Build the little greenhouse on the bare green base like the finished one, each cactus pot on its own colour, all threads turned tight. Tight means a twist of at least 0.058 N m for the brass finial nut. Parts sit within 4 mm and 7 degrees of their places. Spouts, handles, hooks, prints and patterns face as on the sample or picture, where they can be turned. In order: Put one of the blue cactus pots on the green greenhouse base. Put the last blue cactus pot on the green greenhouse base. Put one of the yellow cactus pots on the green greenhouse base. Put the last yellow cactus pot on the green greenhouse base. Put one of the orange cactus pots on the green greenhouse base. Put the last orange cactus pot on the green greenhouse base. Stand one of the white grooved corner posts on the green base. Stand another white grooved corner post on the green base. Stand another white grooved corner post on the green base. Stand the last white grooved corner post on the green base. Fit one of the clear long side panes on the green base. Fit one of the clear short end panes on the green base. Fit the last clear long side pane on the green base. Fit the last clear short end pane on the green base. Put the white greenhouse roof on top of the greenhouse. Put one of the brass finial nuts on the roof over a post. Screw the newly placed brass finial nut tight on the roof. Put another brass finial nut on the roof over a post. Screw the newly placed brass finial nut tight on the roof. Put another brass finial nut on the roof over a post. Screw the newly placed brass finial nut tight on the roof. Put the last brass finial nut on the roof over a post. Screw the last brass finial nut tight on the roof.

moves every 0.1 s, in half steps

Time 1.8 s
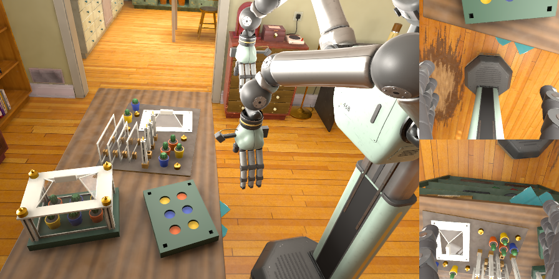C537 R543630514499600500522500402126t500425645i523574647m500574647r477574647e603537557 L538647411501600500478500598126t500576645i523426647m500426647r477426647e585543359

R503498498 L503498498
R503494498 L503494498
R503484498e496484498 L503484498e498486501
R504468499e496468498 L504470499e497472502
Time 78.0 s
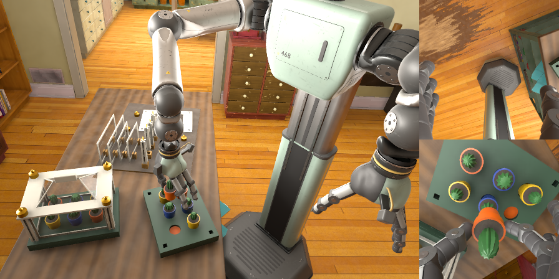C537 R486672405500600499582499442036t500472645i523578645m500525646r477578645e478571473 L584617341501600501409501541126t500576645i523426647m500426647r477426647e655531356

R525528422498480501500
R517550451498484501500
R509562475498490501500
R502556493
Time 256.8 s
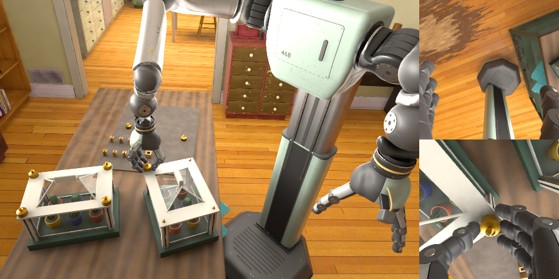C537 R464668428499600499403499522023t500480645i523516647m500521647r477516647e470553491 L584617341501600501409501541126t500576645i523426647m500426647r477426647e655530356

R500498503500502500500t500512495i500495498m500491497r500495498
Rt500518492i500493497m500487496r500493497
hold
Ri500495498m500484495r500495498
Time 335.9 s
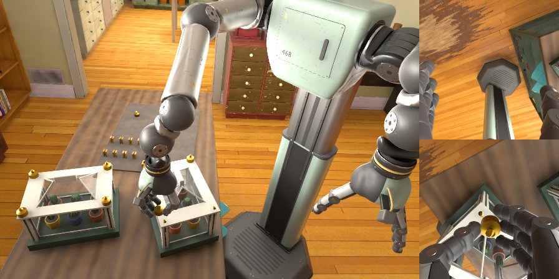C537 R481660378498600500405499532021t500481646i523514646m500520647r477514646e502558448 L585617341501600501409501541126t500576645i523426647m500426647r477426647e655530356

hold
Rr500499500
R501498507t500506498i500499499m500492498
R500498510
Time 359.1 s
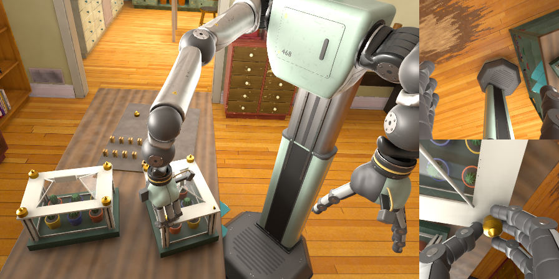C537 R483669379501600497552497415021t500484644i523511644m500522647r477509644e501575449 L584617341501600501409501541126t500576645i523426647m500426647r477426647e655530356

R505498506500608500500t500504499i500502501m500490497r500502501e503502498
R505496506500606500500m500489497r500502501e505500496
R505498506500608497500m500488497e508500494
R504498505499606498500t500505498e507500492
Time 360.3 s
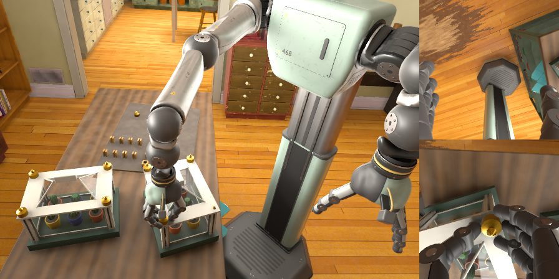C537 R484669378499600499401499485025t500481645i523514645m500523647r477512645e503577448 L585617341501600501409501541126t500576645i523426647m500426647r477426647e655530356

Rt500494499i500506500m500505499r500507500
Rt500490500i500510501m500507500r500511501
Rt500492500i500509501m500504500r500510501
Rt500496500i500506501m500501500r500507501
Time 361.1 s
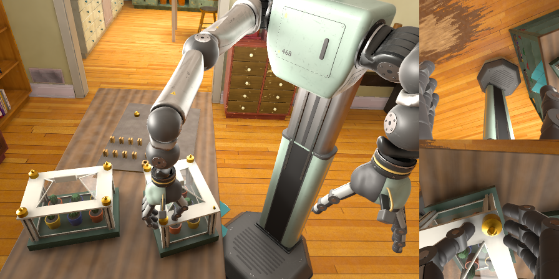C537 R484669378499600499401499485036t500473645i523525646m500527647r477525646e503577447 L584617341501600501409501541126t500576645i523426647m500426647r477426647e655530356

hold
hold
R501496507500456500500
R499494506498412501500
R499494506497394500500e487482506
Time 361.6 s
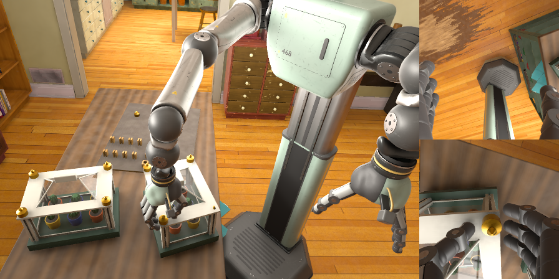C537 R484668378499600498411498454036t500473645i523526646m500526647r477525646e502576448 L585617341501600501409501541126t500576645i523426647m500426647r477426647e655530356

R499496508500394500500
R498494507500394500500
R499492506500394500500
R499496506498394501500e499476498
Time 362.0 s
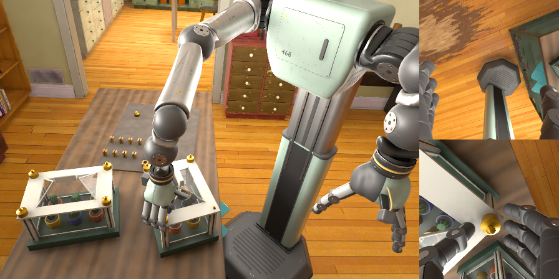C537 R483668378500600498471498404036t500473645i523526646m500526647r477525646e500571449 L584617341501600501409501541126t500576645i523426647m500426647r477426647e655530356

R499496506497394500500
R499498506500394500500
R499498506500394500500
R502498503500396500500e515500490
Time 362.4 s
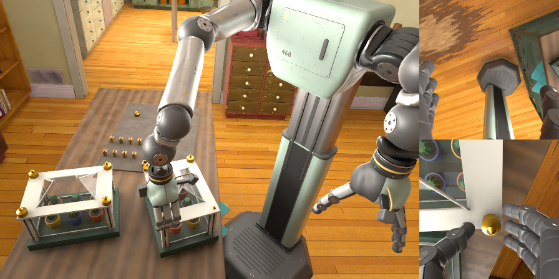C537 R483667378502600498549497413036t500473645i523526646m500526647r477525646e500566449 L584617341501600501409501541126t500576645i523426647m500426647r477426647e655530356

R501498504498396501500e510510490
R501498504500394500500e517512492
R498498504500394500500e519508488
R502500503500394500500e520514490
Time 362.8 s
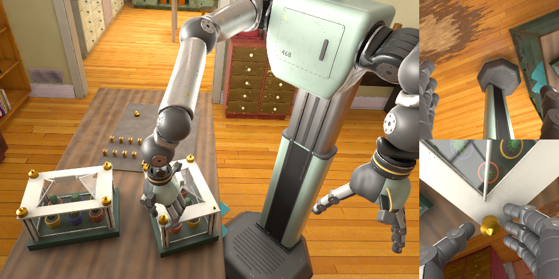C537 R483668378502600499593497464036t500473645i523526646m500526647r477525646e501567448 L585617341501600501409501541126t500576645i523426647m500426647r477426647e655530356

R501496502497394500500e514512492
R504500505499392498500
R499498506498394501500e514504489
R501498504498394501500e514512489
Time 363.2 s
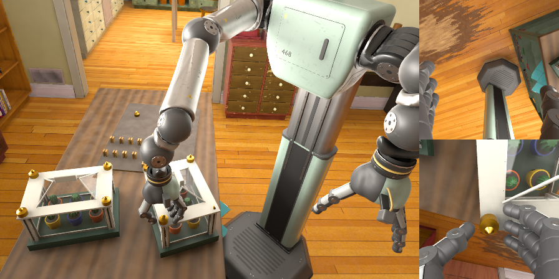C537 R483667378503600500591497542036t500473645i523526646m500526647r477525646e503567447 L584617341501600501409501541126t500576645i523426647m500426647r477426647e655530356

R502500506500394500500e515510490
R504498505500394500500e515506490
R502496503498394501500e511504494
R502500506498394501500e508508497
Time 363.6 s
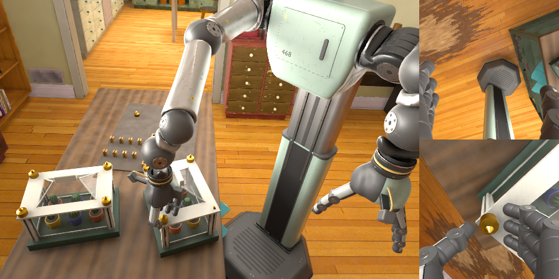C537 R484668378501600501524499597036t500473645i523526646m500526647r477525646e504567446 L584617341501600501409501541126t500576645i523426647m500426647r477426647e655530356

R502502506498394501500e506510498
R502502506500394500500e509508498
R502502506500394500500t500501500i500499500m500498500r500499500e508510497
R502500506498394501500t500505500i500495500m500494500r500495500e500510500
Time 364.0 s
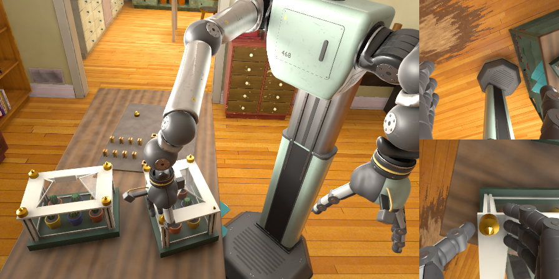C537 R484668378500600501447499585035t500473645i523526646m500526647r477525646e504568446 L584617341501600501409501541126t500576645i523426647m500426647r477426647e655530356

R502500506498402501500t500508500i500492500m500491500r500492500
R503500508500442500500t500510500i500490500m500493500r500490500e505508496
R504496505500484500500t500505500i500495500m500494500r500496500e509512495
R502500506499502498500t500499500i500495500m500499499r500496500
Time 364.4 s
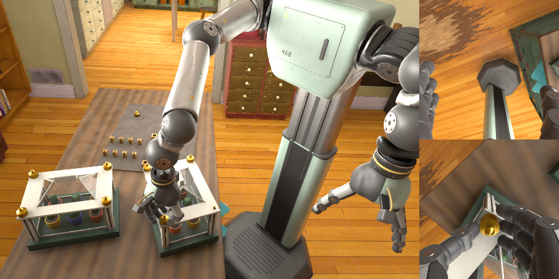C537 R484669378499600500415499553023t500480645i523517646m500520647r477517646e503568446 L584617341501600501409501541126t500576645i523426647m500426647r477426647e655530356

R501498504t500504499i500499500m500496499r500499500
R501498504500502500500t500511496i500496498m500492497r500496498
Rt500519492i500494497m500489496r500493497
Rt500518492i500493497m500487496r500493497
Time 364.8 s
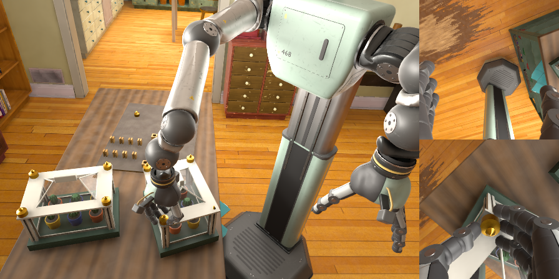C537 R484669378499600500416500554021t500481644i523514645m500520647r477514645e503568446 L584617341501600501409501541126t500576645i523426647m500426647r477426647e655530356

R499498506500500500500m500485495r500494498
Rt500514494m500483495
R501496507500514500500
R501498504501542502500i500499500r500499500
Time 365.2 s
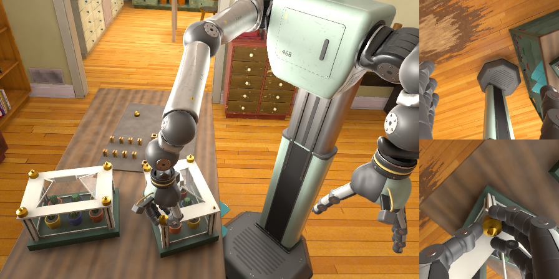C537 R484669378499600500418499557020t500484643i523508643m500521647r477508643e504569446 L585617341501600501409501541126t500576645i523426647m500426647r477426647e655530356

R501498504502558503500
R502498503504562502500
R502498503504560502500e554532475
R501498504504558502500e547524479
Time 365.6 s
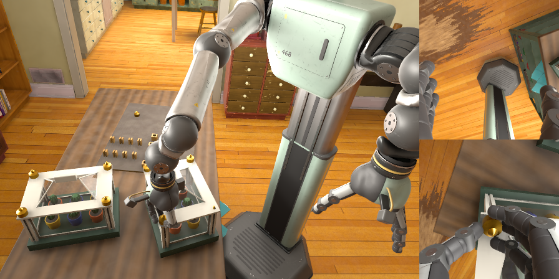C537 R484669377499600504451496587020t500484643i523508643m500522648r477507643e512574442 L584617341501600501409501541126t500576645i523426647m500426647r477426647e655530356

R499498506504556502500t500514495i500499500m500481494e531512488
R501498507501558502500e513506494
R499498508500558500500e500500500
R497498510500558500500i500499500m500479493r500499500e496496501
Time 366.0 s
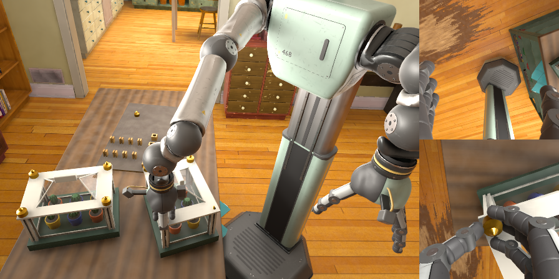C537 R484669377500600506487494599020t500485644i523507643m500522648r477507643e515575441 L585617341501600501409501541126t500576645i523426647m500426647r477426647e655530356

R497498510500558500500e498502501
R499498508500560500500e500504503
R499498508500558500500e497502502
R497498510500558500500e497504502
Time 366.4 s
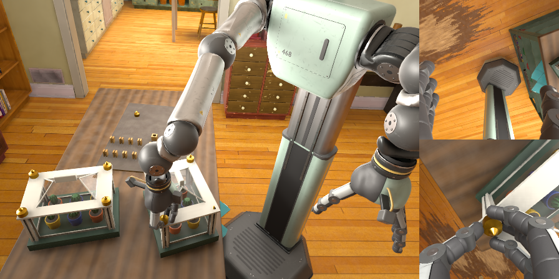C537 R483669377503600506536494593020t500485644i523506643m500522648r477506643e513574441 L585617341501600501409501541126t500576645i523426647m500426647r477426647e655530356

R499498511500558500500e494504502
R499498511500558500500e495506504
R499498511500560500500e492502503
R500498510500560500500e495506504
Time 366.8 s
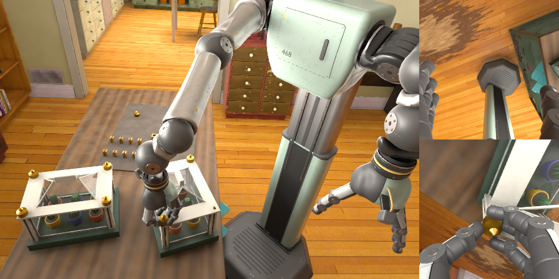C537 R483669377506600504572493569020t500485644i523506643m500522648r477506643e511574442 L584617341501600501409501541126t500576645i523426647m500426647r477426647e655530356

R499498511500558500500e500512503
R500498513500558500500e492506506
R501498512500558500500e489502506
R501498512500558500500
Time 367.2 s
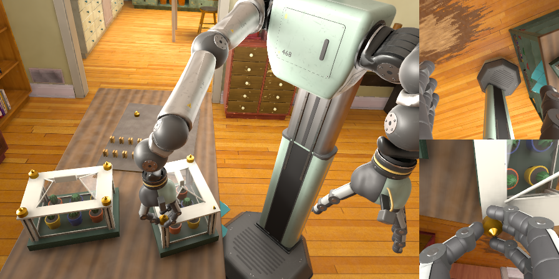C537 R482669377507600501595493532020t500485644i523506643m500522648r477506643e509574444 L585617341501600501409501541126t500576645i523426647m500426647r477426647e655530356

R500498513500558500500
R501498514500558500500e483504511
R503498513502558499500i500499500m500478492r500499500e480498510
R503498513502558499500e483500511
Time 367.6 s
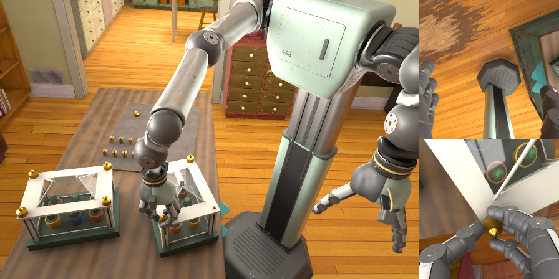C537 R482669378508600498599492489020t500485644i523506643m500522648r477506643e504574446 L585617341501600501409501541126t500576645i523426647m500426647r477426647e655530356

R503500513500558500500e483508514
R503500513500558500500
R504498512500550500500
R502496506500480500500
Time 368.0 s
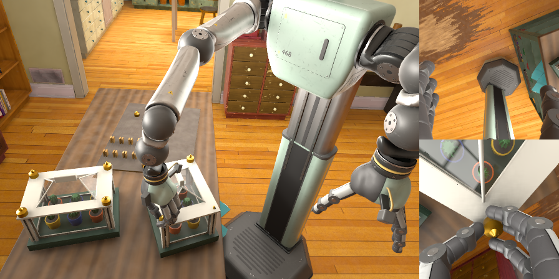C537 R482669379507600496586492450020t500486644i523505643m500523648r477505643e499575450 L584617341501600501409501541126t500576645i523426647m500426647r477426647e655530356

Rt500513495m500477492
R501496502m500475491r500499500 L501498502
hold
hold
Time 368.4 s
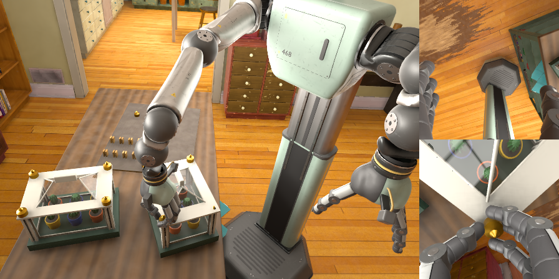C537 R482669379507600497593492465019t500486644i523505643m500523648r477505643e502575448 L585617341501600501409501541126t500576645i523426647m500426647r477426647e655530356

R502494506498516501500
R503494508497532502500
R503494508497540500500
R503494508499542498500
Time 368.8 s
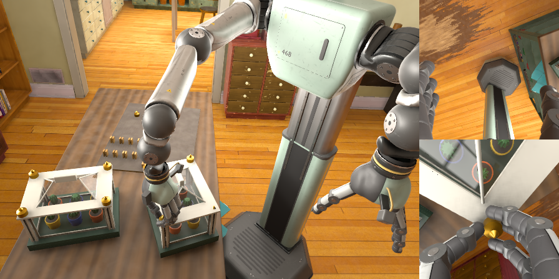C537 R482669379506600495585492448019t500486644i523505643m500522648r477505643e498575451 L584617341501600501409501541126t500576645i523426647m500426647r477426647e655530356

R502494506500528500500
hold
hold
hold
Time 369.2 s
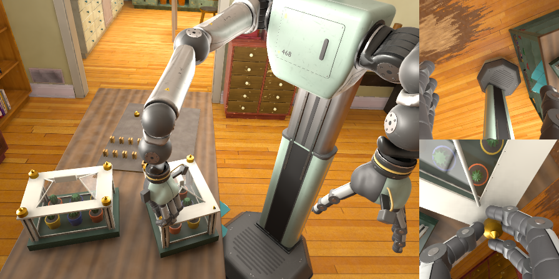C537 R483669379505600495578492438019t500485644i523505643m500522648r477504643e497575452 L585617341501600501409501541126t500576645i523426647m500426647r477426647e655530356

Rt500510497m500482494
R501494502500502503500t500503499m500494498
R501494502501502504500t500499500m500501500
R502494503i500501500r500501500
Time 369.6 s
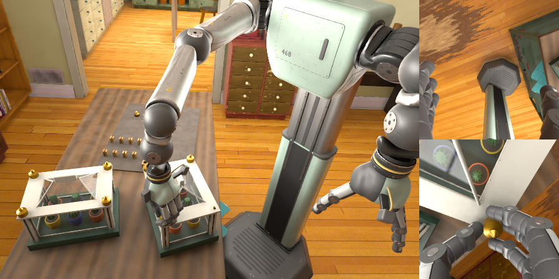C537 R483668379504600495578494438023t500484645i523505643m500524648r477504643e498575451 L584617341501600501409501541126t500576645i523426647m500426647r477426647e655530356

R504494502501500502500t500500499i500502500r500502500
R504496502502500503500t500500499m500500499
R505496503502500503500t500498499i500504500m500502499r500504500
Rt500493500i500511502m500505500r500511502
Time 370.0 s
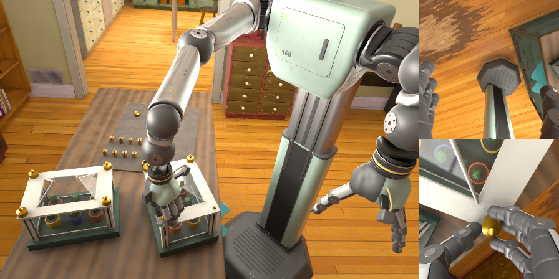C537 R483668378502600497578497437026t500481644i523508643m500525648r477508643e500575450 L584617341501600501409501541126t500576645i523426647m500426647r477426647e655530356

R502498506501500502500t500489500i500516503m500506500r500516503
R502498506t500490500i500514503m500503499r500515503
Rt500495500i500510502m500500499r500510502
Rm500498499r500506501
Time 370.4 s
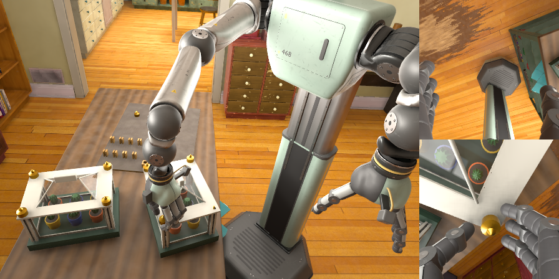C537 R483668378501600497578497437039t500472645i523524646m500528647r477523646e501575449 L584617341501600501409501541126t500576645i523426647m500426647r477426647e655530356

R502498506500498500500t500501500i500498500m500497499r500499500
R501500504500488500500t500505500i500494500m500494500r500494500
R502500503500482500500t500508500i500490500m500491500r500490500
R501500504t500511500i500495500m500489500r500496500
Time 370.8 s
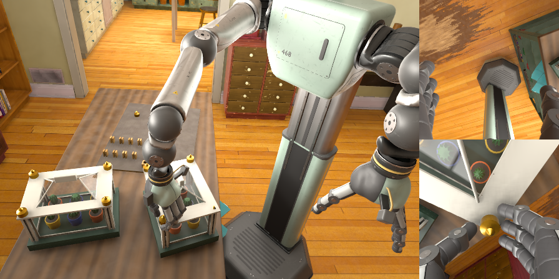C537 R483668378502600498583498444027t500477645i523518647m500521647r477518647e502575448 L584617341501600501409501541126t500576645i523426647m500426647r477426647e655530356

R501500507498502501500t500504500i500495500m500495500r500495500
Rt500504500m500500499
R499498508t500505498i500497499m500495498r500497499
Rt500512495i500494498m500491497r500495498
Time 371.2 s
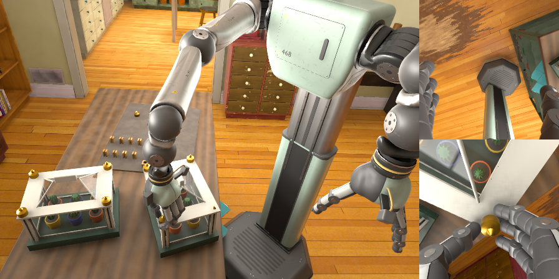C537 R483668378501600497582497443022t500481644i523514646m500521647r477514646e501575449 L584617341501600501409501541126t500576645i523426647m500426647r477426647e655530356

Rt500517493i500492497m500487496r500492497
R502498506500506500500m500486496
R502498506499528498500i500495498m500484495r500495498
R503498508496552495500i500497499m500483495r500497499e489502506
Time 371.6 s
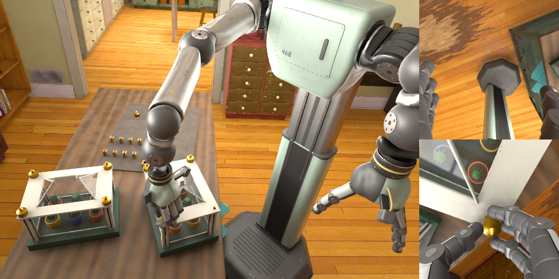C537 R483668378501600497577497436020t500484644i523507644m500522647r477507644e500575449 L584617341501600501409501541126t500576645i523426647m500426647r477426647e655530356

R502498509496562495500t500514494e483498514
R502498509498558497500
R502498506496542498500
R502498503500486500500t500513495i500499500m500480494r500499500
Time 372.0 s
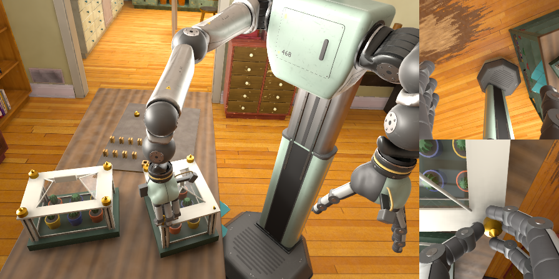C537 R483668379502600494545493411020t500485643i523506643m500523648r477506643e495575453 L584617341501600501409501541126t500576645i523426647m500426647r477426647e655530356

hold
L502500503
hold
hold
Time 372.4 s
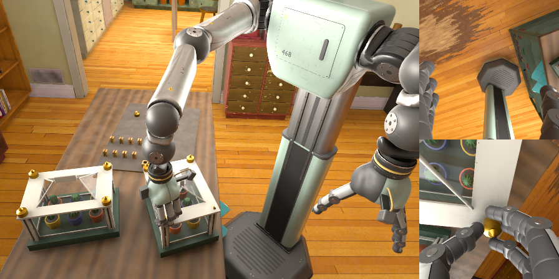C537 R483668379503600495556494417020t500485644i523505643m500522648r477505643e497575452 L585617341501600501409501541126t500576645i523426647m500426647r477426647e655530356

R501500504497516500500
R502502506496532498500
R503502508498542497500
R502500506499542498500
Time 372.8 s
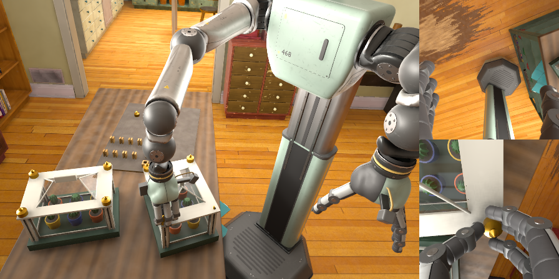C537 R484668379503600493535492407019t500486643i523505643m500522648r477505643e494576454 L585617341501600501409501541126t500576645i523426647m500426647r477426647e655530356

R502500506500528500500t500513495i500499500m500478493r500498500e502500499
R501502504
L500498503
hold
Rt500510496m500484495
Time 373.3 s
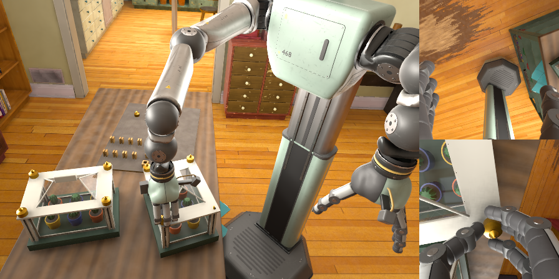C537 R484668379502600492528492404019t500485644i523504643m500522648r477504643e494576454 L585617341501600501409501541126t500576645i523426647m500426647r477426647e655530356

R500500503t500504499m500494499r500499500
R500500503501500502500t500499500i500501500m500501500r500501500
R501498502504500502500e524492481
R501498502t500499500i500502500r500502500e522492480
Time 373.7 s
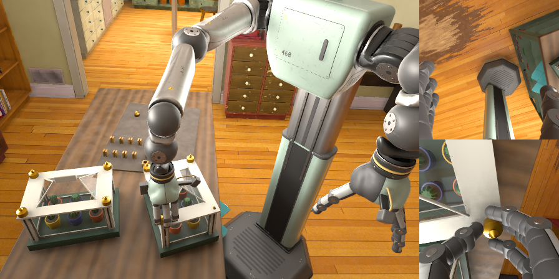C537 R484668379501600494528494404023t500483644i523505643m500524648r477505643e495575453 L584617341501600501409501541126t500576645i523426647m500426647r477426647e655530356

R501496502503500500500i500502500m500500499r500502500e522496480
R502498503503500500500t500498499i500504500m500503499r500504500
R502496503504500502500t500493500i500511502m500505499r500511502
R502496503t500488500i500517503m500506499r500517503
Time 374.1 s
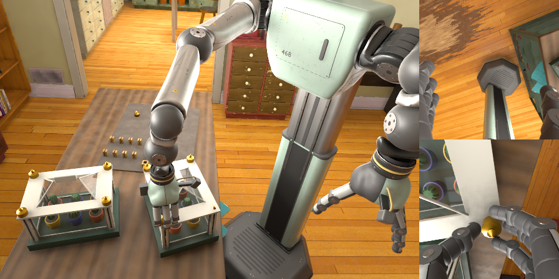C537 R484668378501600497528497404030t500479644i523512644m500527647r477512644e499574450 L584617341501600501409501541126t500576645i523426647m500426647r477426647e655530356

Ri500515503m500503500r500515503
R499498506t500495501i500511502m500500499r500511502
Rm500498500
Rm500497499
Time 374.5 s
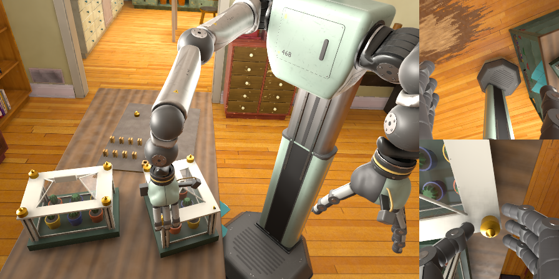C537 R484668378501600497528497404038t500472645i523525647m500528647r477525647e500574449 L584617341501600501409501541126t500576645i523426647m500426647r477426647e655530356

Rm500498500
Ri500501500
R502500506
hold
hold
